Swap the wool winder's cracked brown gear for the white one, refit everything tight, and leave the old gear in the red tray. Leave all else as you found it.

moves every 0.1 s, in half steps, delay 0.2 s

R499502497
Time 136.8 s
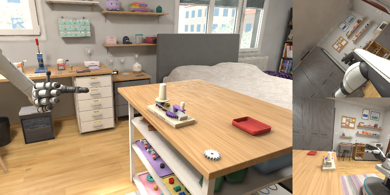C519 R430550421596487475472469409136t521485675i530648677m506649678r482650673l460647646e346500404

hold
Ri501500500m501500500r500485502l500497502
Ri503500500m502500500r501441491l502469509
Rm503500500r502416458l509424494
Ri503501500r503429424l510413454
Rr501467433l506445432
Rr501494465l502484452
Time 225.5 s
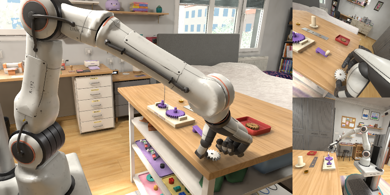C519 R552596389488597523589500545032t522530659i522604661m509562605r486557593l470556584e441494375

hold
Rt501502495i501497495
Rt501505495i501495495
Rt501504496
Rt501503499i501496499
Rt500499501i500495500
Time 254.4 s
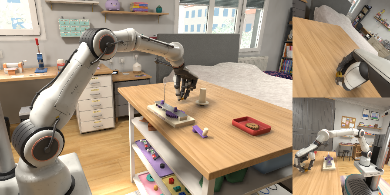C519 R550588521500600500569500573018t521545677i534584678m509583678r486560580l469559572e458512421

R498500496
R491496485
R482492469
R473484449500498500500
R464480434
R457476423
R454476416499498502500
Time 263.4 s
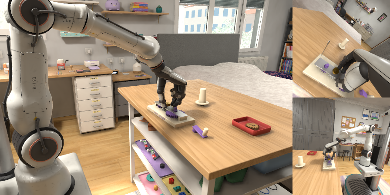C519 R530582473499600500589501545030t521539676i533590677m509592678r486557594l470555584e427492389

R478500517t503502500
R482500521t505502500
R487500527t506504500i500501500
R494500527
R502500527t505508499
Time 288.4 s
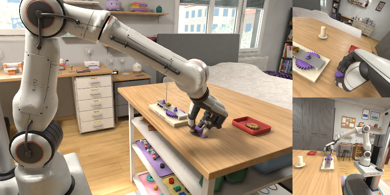C519 R550592428487596526590500544026t521542677i534590678m509589678r486557594l470555584e436493382

Rt500499500i500495500m500500499
Rt501508498i499497499m499496498
Rt502522493i498492497m499490495r500500496l500501497
Rt504535487i497486494m499484493l501500496
Rt504537485i497483493m499482492r500500496l501501496
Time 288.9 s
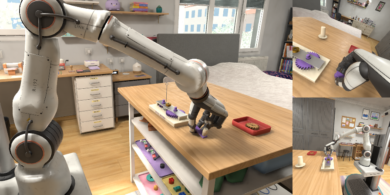C519 R550592428487596526590500544021t521544677i534585678m509585678r486557594l470555584e436493382

R498496499t503536486r500500496l501501496
R498486499t503535487r500500496
R500478500r500501496l501501497
R500478500r500501496l500501497
R500484500
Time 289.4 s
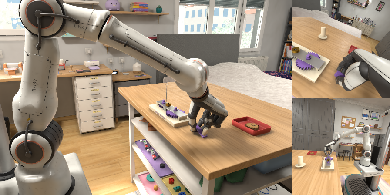C519 R550589428487596526590500543018t521546676i533585678m509585678r486557586l470557578e435493382

Rr500501496l500501497
hold
Rr499501497l500501497
hold
R494494506498500499500r499502498
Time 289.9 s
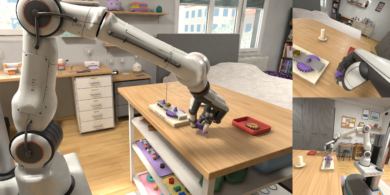C519 R550587429487596526590500544018t521546676i533585678m509585678r486559581l469559573e434493382

R489484517497502498500
R483468530491502496500
R475456543487502494500
R468446558484500492500
R461446568481500493500
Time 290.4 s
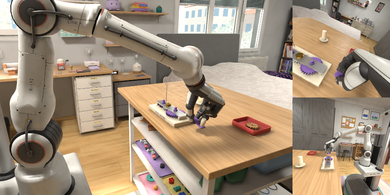C519 R547580435490597521591500542018t521546676i533585678m509585678r485560580l469559572e428492383

R459456576481502493500
R455478581482502491500
R459496576484502492500
R466506564487502494500
R477514543493500496500
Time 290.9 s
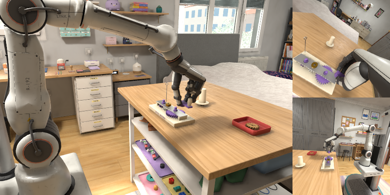C519 R536571454498600504591500541018t521546676i533585678m509585678r485560580l469559572e421491383

R487520520
R494518506500500500500
R497510501
hold
hold
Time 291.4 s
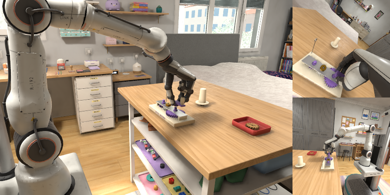C519 R533575461500600500591500541018t521546676i533585678m509585678r485560580l469559572e422491384

hold
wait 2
R500500496
hold
hold
R500502500
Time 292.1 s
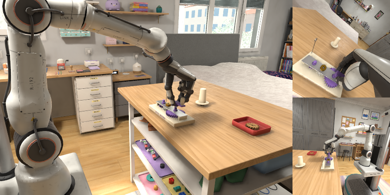C519 R533575460500600500591500541018t521546676i533585678m509585678r485560580l469559572e422491384

hold
hold
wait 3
R498504499
R500508500498500499500
R501510503
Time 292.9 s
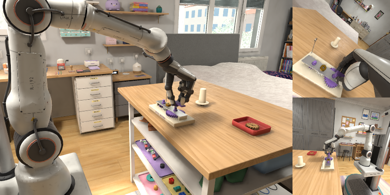C519 R533575460500600500591500541018t521546676i533585678m509585678r485560580l469559572e422491384

R499510502t502535486r500501499
R498512499
R499514497
R499514497
R501512498
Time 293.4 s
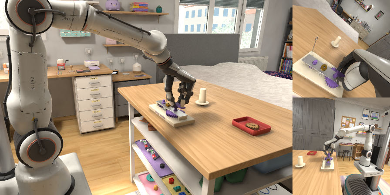C519 R533578461500600500591500541018t521546676i533585677m509585678r486561579l469559572e423491385

R498512499
R498512499
R499514497
R499520497
R499524497
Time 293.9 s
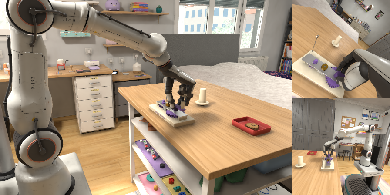C519 R533580461501600500591500541018t520546676i533585677m509585678r486561579l469559572e424491385

R499528497
R498532496t505536486
R498534496
R501502498500500500500
R499502497499500502500
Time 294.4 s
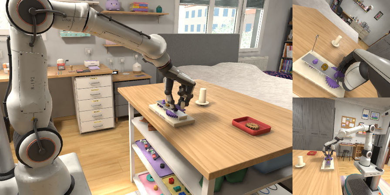C519 R533580461501600500591499541018t520546676i533584677m509584677r486561579l469559572e424491385

hold
hold
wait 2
R498502496
R498498496
R499496497
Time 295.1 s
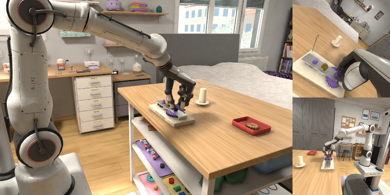C519 R533580461501600500591499541018t521546676i533584677m509584677r486561579l469559572e423491385

R499492497
hold
hold
hold
R499498497t501519494i499492497m499491496
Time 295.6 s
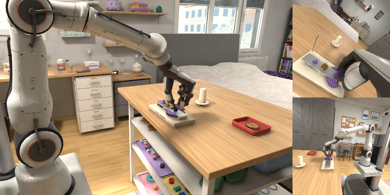C519 R533579461501600500591500541018t521545676i533585677m509584677r486561579l469559572e423491385

R499500497t500501500i500499500m500499500
R499502497499500502500t500499500i500501500m500501500
Rt500499500i500502500m500502500
Rt500499500i500502500m500502500
Rt500498500i500503500m500503500
Rt500492499i500509500m500509500r500498505l501498505
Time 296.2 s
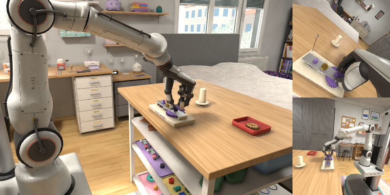C519 R533580461500600499591500541024t521542677i534587677m509587678r486561579l469559572e424491385

Rt500490499i500511500m500512500l500498504
Rt500493500r500496506l501497508
Rr500499507l500499505
R500500500t500498500i500503500m500503500
R500488500t500495500i500506500m500506500r500500506l501500502
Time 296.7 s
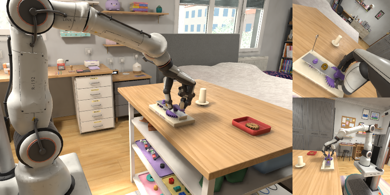C519 R533580461500600499591500541045t521533676i534599677m509599678r486557587l469556579e424491385

R500472500r500500503l501500502
R508460503504502500500r500500503l501500502
R518460509512504503500r500500502l500500503
R535476520521508504500
R548496529529510507500
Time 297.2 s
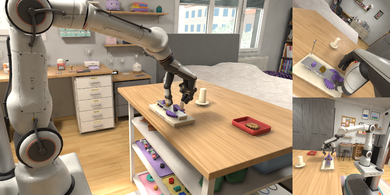C519 R536571463499600506592499539055t521528676i534604677m509605678r486557594l469556584e424491385

R556506531532510509500
R558506532535510508500
R555506533535512508500
R555506533533512507500
R555506533534512505500
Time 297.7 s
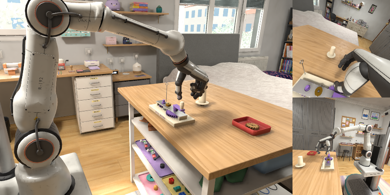C519 R551571474492593535596497529055t521528676i534605677m509605678r486557594l469556584e435494390

R555506533536512507500
R555506533536514507500
R555508533536514507500
R555508533535514508500
R555508533533512507500
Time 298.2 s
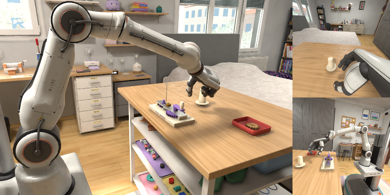C519 R564572484491579560598497519055t521528676i534605677m509605678r486557594l469556584e448498394

R547506530530512505500
R539506525528510504500
R529506518521508504500
R520504510513506501500
R508502505507504500500
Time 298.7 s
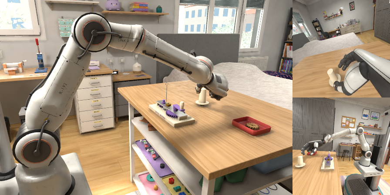C519 R577572492492561579599500510055t521528676i534605677m509605678r486557594l469556584e459504398

hold
hold
hold
hold
hold
hold
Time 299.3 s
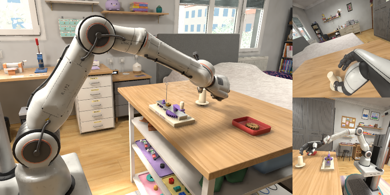C519 R578572493493559580600500509055t521528676i534605677m509605678r486557594l469556584e460505399

R497500501
hold
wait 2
R497512512
R496524528
R495534542502500501500
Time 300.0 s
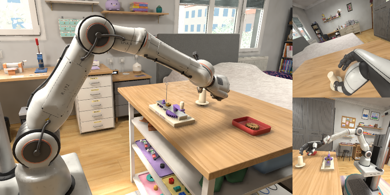C519 R578573494493559580600500509055t521528676i534605677m509605678r486557594l469556584e461505399

R496532543
R494530539
R495524530
R496516521
R499510513
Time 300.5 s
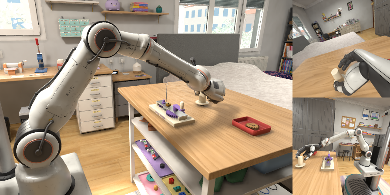C519 R577581505493559581600500509055t521528676i534605677m509605678r486557594l469556584e464509405

R498506506
hold
hold
hold
Rt500505500i500497500m500495500
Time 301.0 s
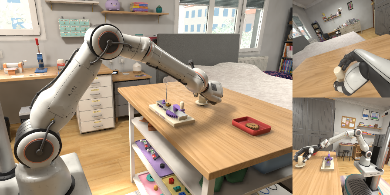C519 R577582507493558581600500509055t521528676i534605677m509605678r486557594l469556584e465510406

hold
Ri500497500m500495500
Rt500503500i500497500m500495500
Rt500503500i500497500m500495500
Rt500503500i500497500m500495500
Rt500503500i500497500m500495500
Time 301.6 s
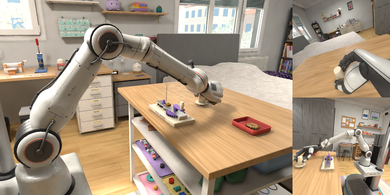C519 R577582507493558581600500509043t521534676i534600677m509597678r486557594l469556584e465510406

Rt500503500i500497500m500495500
Rt500503500i500497500m500495500
Rt500504500i500497501m500499500
Rt500499500i500497501m500501500
Ri500496500
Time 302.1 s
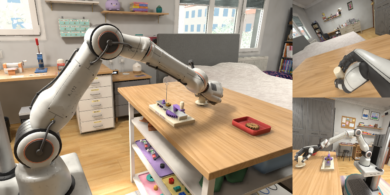C519 R577582507493558581600500509035t522537677i534595678m509591678r486557594l469556584e465510406

Ri500494500
Ri500494500
Ri500495500
Ri500494500
Ri500497500
